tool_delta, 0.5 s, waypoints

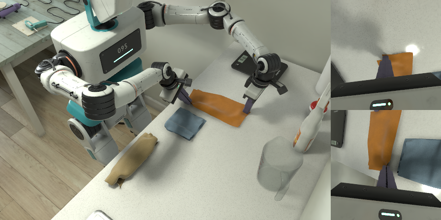R 69 907 883, 40 87 28, -47 46 -75, 2. L 306 912 829, -10 99 9, -60 1 -80, 0. Base. Camera 1837, -2 74 68, 100 3 0

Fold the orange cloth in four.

R500500501500500500498 L495486503500500500501 B500500500
